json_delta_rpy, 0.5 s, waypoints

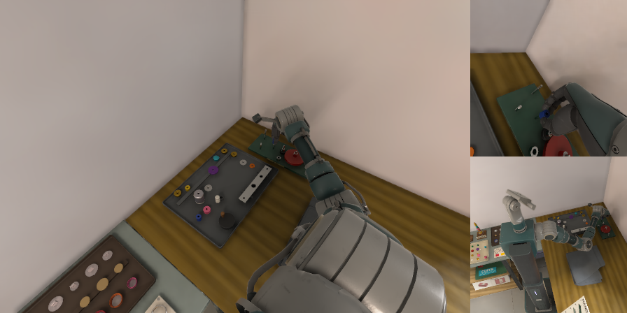R 437 -640 71, 1 0 -100, 60 -80 1, 10, tips 14 32 125, 24 58 125, 6 57 125, -10 42 58, -21 41 52. Base. Head -46 48. Camera 107 -63 683, 47 -48 -75, -72 -70 0

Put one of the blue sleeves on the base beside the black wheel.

{"arm": {"position": {"x": 0.4, "y": -0.3, "z": -4.9}, "grip": 0.00, "thumb": {"thumb_x": 0.8, "thumb_y": 6.3, "thumb_z": -1.4}, "index": {"index_x": -0.7, "index_y": -4.1, "index_z": -1.4}, "middle": {"middle_x": -0.1, "middle_y": -2.1, "middle_z": -0.1}, "ring": {"ring_x": -0.2, "ring_y": 0.2, "ring_z": -0.6}, "little": {"little_x": 0.3, "little_y": -0.1, "little_z": 0.0}}, "base": {"forward": 0.2, "left": -0.2, "turn_left": 0.0}}
